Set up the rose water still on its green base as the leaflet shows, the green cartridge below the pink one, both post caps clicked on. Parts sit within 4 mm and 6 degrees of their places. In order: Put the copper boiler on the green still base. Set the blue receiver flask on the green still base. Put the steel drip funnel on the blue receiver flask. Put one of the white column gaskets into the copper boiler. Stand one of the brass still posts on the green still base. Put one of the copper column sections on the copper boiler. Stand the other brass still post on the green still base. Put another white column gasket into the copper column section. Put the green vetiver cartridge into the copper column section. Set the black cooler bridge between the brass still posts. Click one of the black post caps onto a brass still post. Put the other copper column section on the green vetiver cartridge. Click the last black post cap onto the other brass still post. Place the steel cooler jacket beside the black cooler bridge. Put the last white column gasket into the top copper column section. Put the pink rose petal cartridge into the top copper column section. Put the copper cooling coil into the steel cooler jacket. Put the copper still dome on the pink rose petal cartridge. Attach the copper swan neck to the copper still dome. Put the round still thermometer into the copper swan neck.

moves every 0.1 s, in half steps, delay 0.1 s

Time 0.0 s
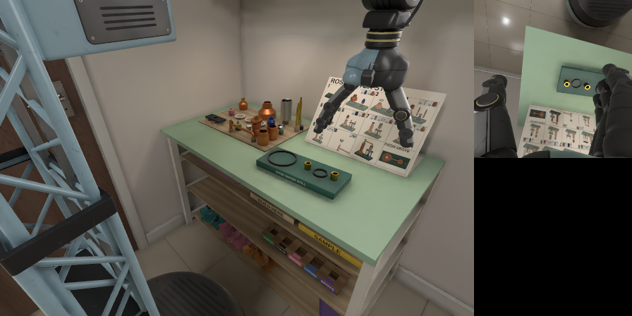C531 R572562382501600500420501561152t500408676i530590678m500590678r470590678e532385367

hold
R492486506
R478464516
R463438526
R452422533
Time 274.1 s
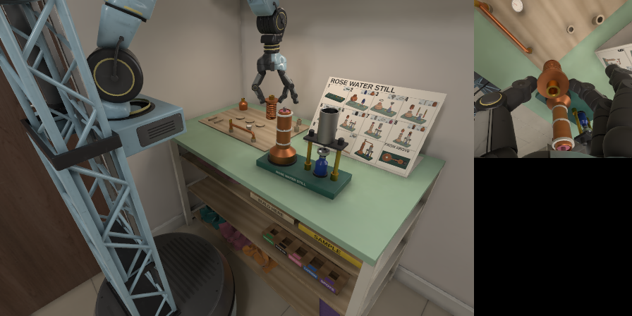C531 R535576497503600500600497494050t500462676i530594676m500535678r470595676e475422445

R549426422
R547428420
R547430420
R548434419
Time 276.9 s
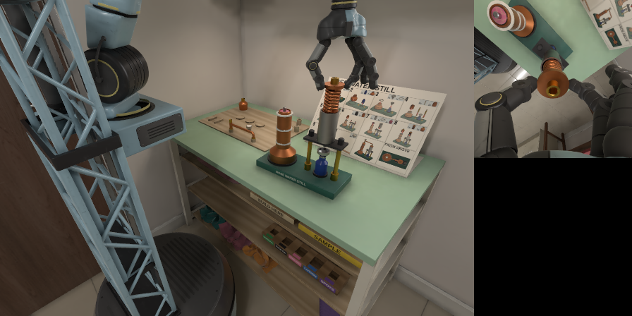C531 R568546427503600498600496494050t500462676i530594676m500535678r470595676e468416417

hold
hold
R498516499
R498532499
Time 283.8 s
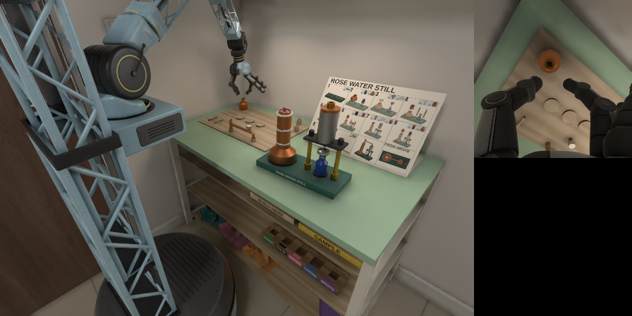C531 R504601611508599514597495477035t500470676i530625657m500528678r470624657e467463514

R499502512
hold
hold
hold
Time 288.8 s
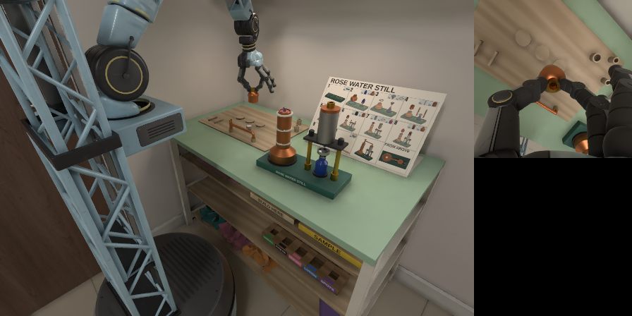C531 R518579549509598516597494477016t500480676i530599675m500519678r470595676e470429472

R523458391
R525460390
R523460389
R523458389
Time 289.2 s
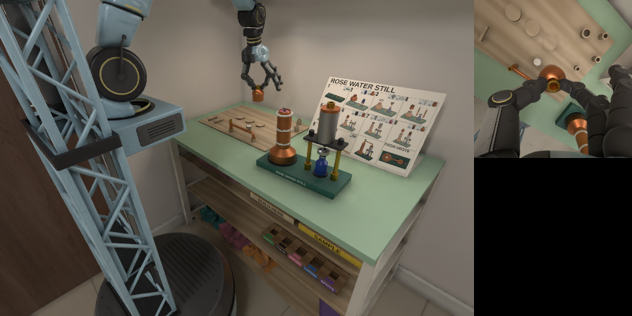C531 R522571527509598516597494477016t500480676i530599675m500519678r470595676e466420456

R522458390
R523460389
R523462389
R523462389
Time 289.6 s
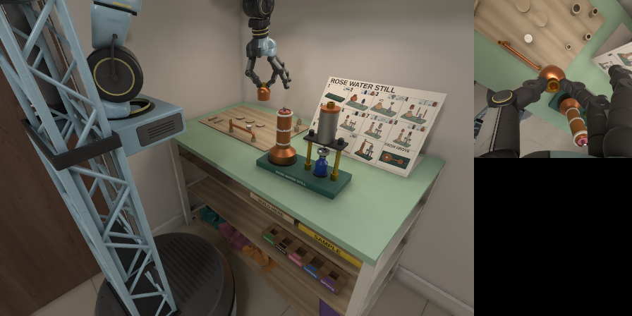C531 R527563504509598516597494477016t500480676i530599675m500519678r470595676e459414441

R522460390
R523462389
R523464389
R524466387498500499500
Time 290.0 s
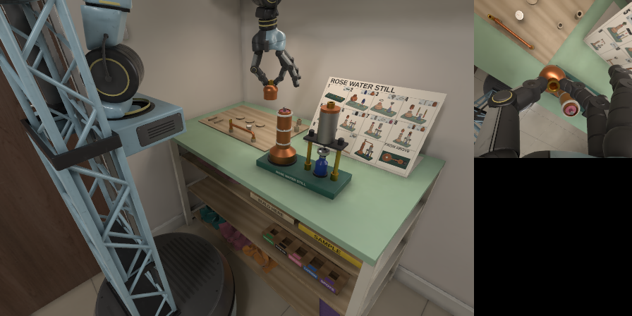C531 R531555482509598516597494477016t500480676i530599675m500519678r470595676e450410431

R523470389
R521476395
R521484402
R518490417
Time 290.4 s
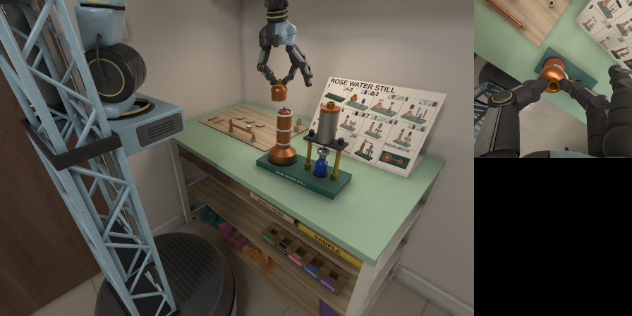C531 R536550460510598516597494477016t500480676i530599675m500519678r470595676e443408425

R513494433
R507498463
hold
hold
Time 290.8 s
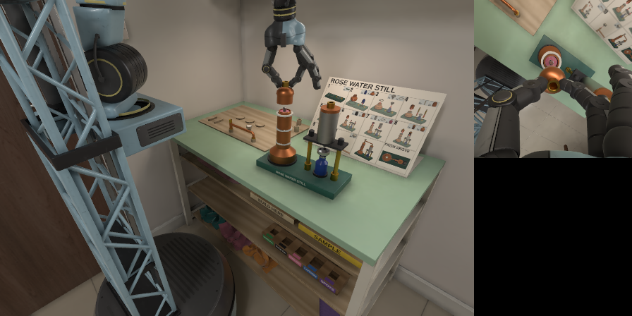C531 R538549448510598515597494477016t500480676i530599675m500519678r470595676e442408422

hold
hold
R504508515
R507516527
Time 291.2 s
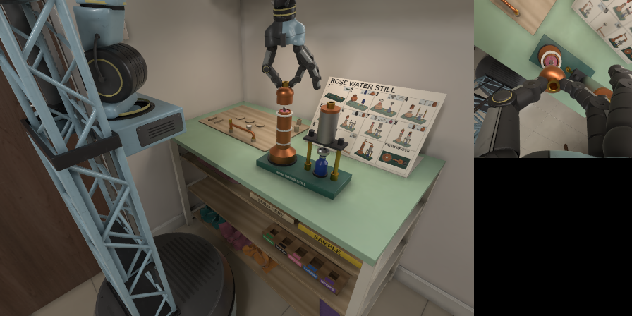C531 R538549449510598515597494477016t500480676i530599675m500519678r470595676e443408422

R510522534
R509522526
R504520515
R501518506
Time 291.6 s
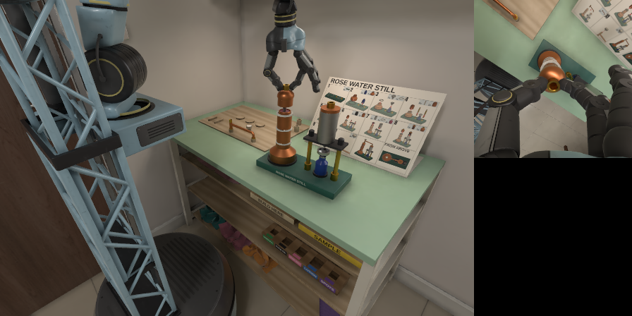C531 R539553454510598515597494477016t500480676i530599675m500519678r470595676e448409424

R500516500
R500516500e512504494
R500518500e513504492
R500518500
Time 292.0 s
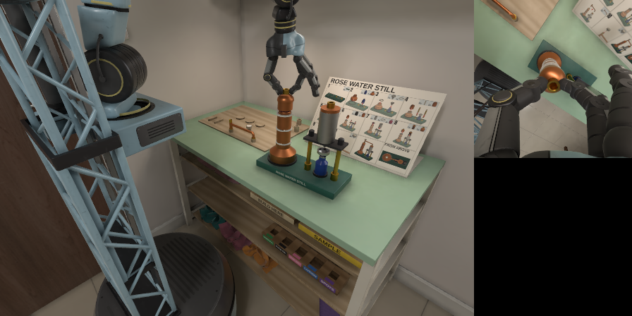C531 R540557455510598515597494477016t500480676i530599675m500519678r470595676e451410424

R499516502
R499514502
hold
R500502500
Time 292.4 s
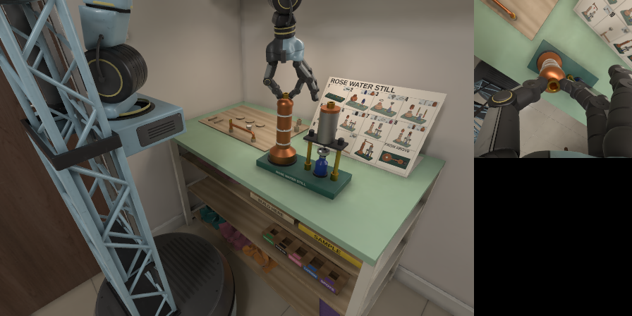C531 R540560455510598515597494477016t500479676i530599675m500519678r470595676e453411423

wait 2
Rt500504499m500493498
R500498500t500499500m500499500
Rm500501500
R500496500
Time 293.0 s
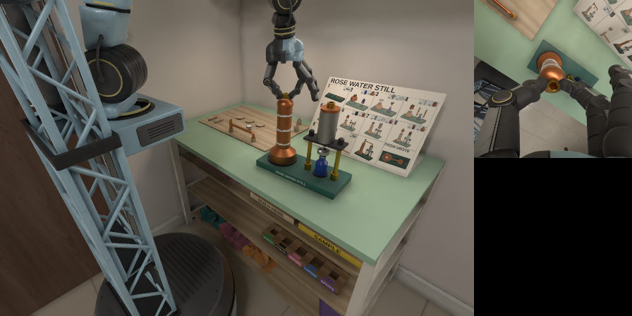C531 R540560455510598515597494477018t500479676i530599675m500520678r470595676e453411423

R500494500t500499500m500501500
R500488500
R500482500t500495500i500502499m500505500r500502499
R500474500t500492500i500513492m500508500r500514493
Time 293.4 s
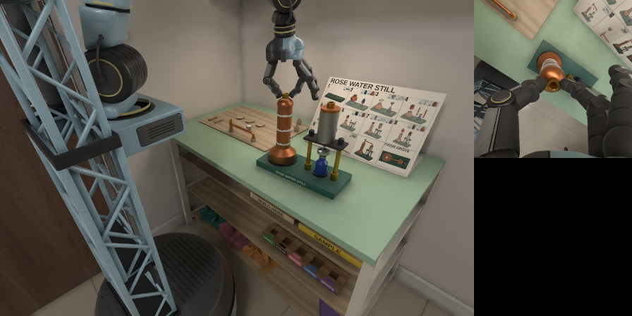C531 R540559455510598515597494477021t500477676i530599675m500521678r470595676e452410423

R500466500i500516490m500507500r500520489
R500460500i500516490m500504500r500517490
R497472500i500514489r500515489
R500488500i500510491r500512491
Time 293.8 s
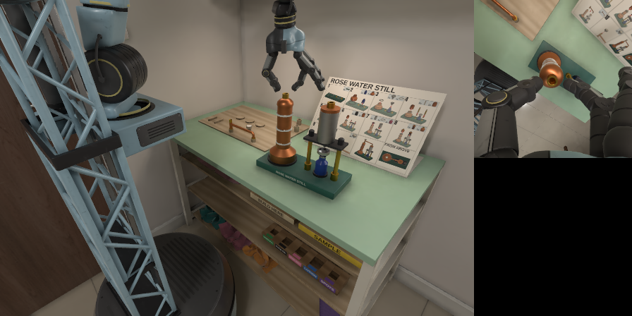C531 R540552455510598515597494477035t500470676i530613666m500528678r470612667e448409423

Ri500507494r500509493
Ri500505496r500505496
hold
R496500512t500504500m500496500r500501499
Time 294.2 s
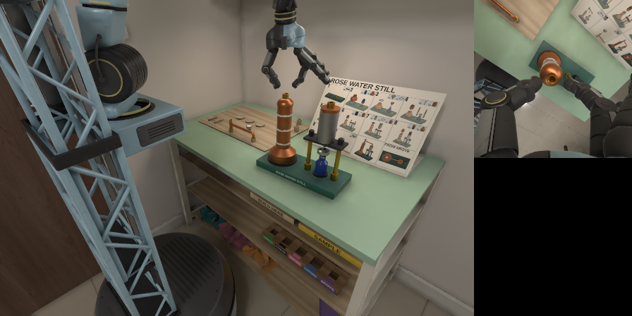C531 R540551455510598515597494477036t500469676i530624657m500528678r470623658e447409423

R492504536498498499500t500506500m500495500r500501499
R484510560497490500500m500495500
R475522573496480502500t500503499i500499501m500496499r500499501
R467534577494472501500t500505499i500494505m500492498r500493506
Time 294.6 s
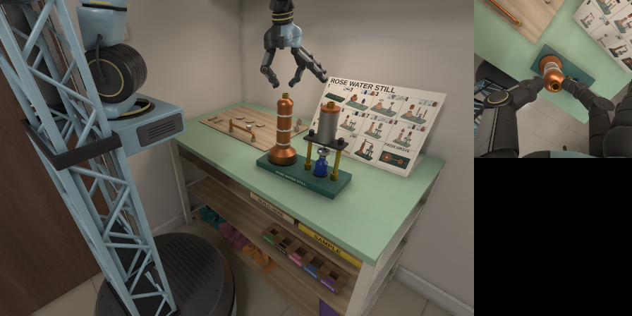C531 R538552461510599514598493480027t500474676i530625657m500524678r470625657e447409425

R460548580496466499500t500501500i500499500m500499500r500501500
R454556578496464499500i500501499
R453564572494464501500
R452566571494464501500
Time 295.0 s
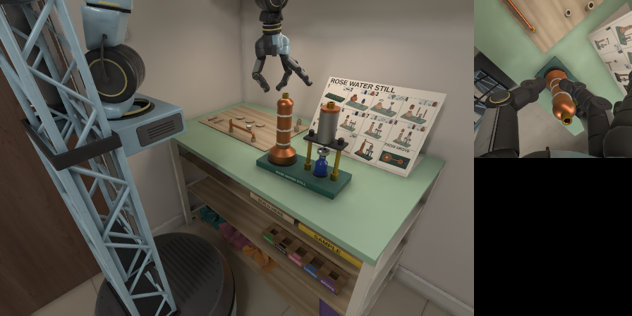C531 R530561477506599512600493502022t500476676i530622659m500521678r470623658e454411429

R453568572496466499500
R453568570494466498500
R454570568495466497500
R453570570495466497500e548530556
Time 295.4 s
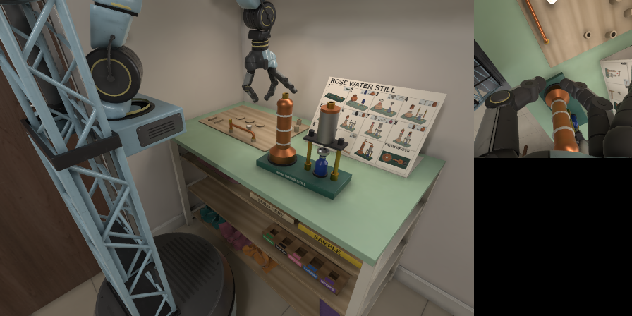C531 R521575492504600509596494526023t500476676i530625657m500522678r470625657e464416438

R454570568497466498500e545534561
R454568568497466498500e538536571
R454570568495466497500
R455566566495468497500
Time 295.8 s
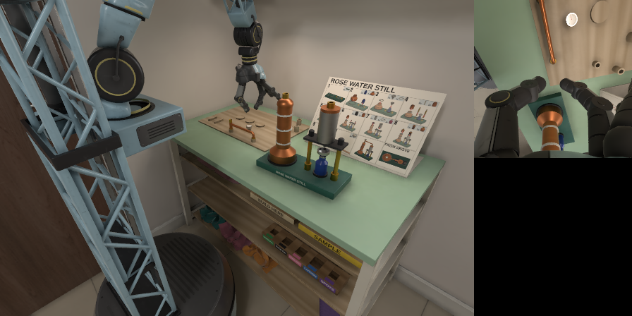C531 R512589506503600506587494549023t500476676i530625657m500522678r470625656e473422451

R460562560497472498500
R466552552500480497500
R471542543500488497500
R481528530
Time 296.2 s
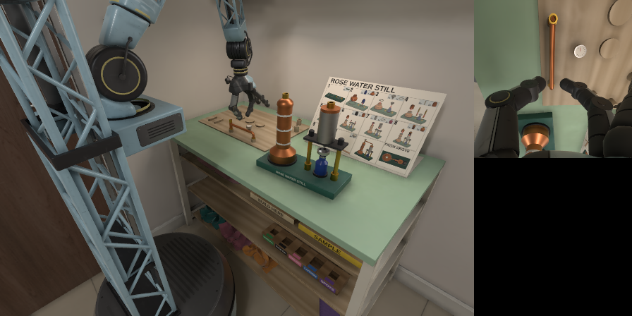C531 R503602518504600504576494565023t500476676i530625657m500522678r470625656e476430468

R492514514
hold
hold
hold
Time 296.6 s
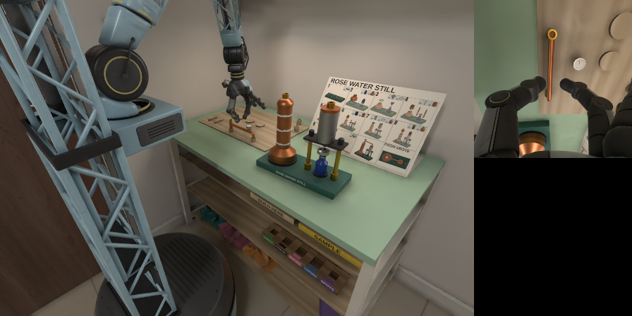C531 R501606522505600504574494567023t500476676i530625657m500522678r470625656e476433473

R493520503
R489540502
R490550503
R497544500
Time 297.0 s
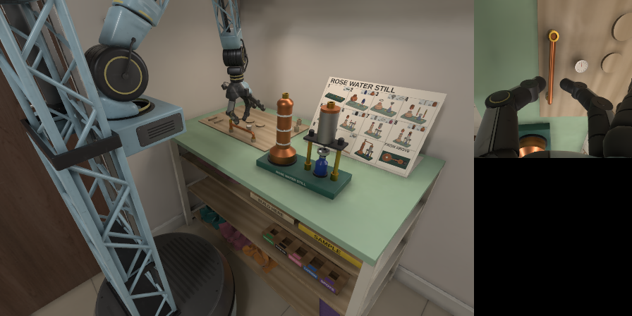C531 R500609522505600504574494567023t500476676i530625657m500522678r470625656e476435477

R500534500
R500528500
R500514500
hold
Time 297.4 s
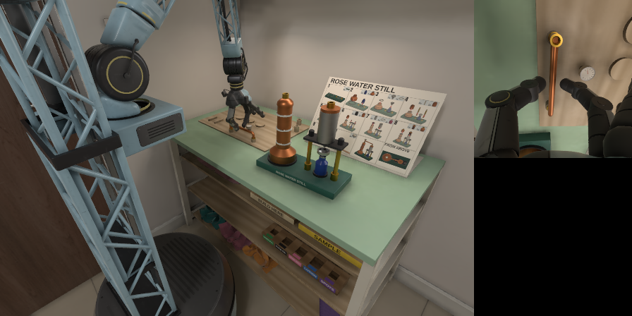C531 R500617522505600504574494567023t500476676i530625657m500522678r470625656e478440483

hold
R500500500
hold
Rt500503500m500497500
Rt500505500m500495500
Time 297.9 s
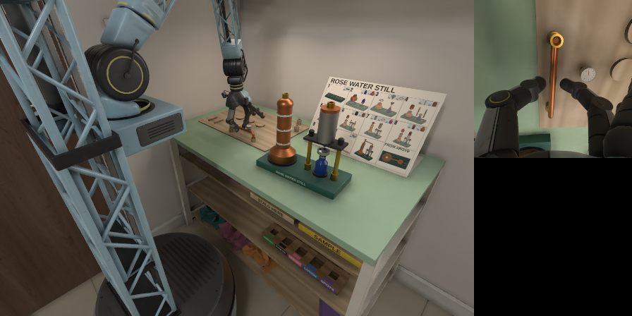C531 R500618522505600504574494567023t500476676i530625657m500522678r470625656e478440483

hold
Rt500505500m500495500
Rt500505500m500495500
Rt500505500m500495500
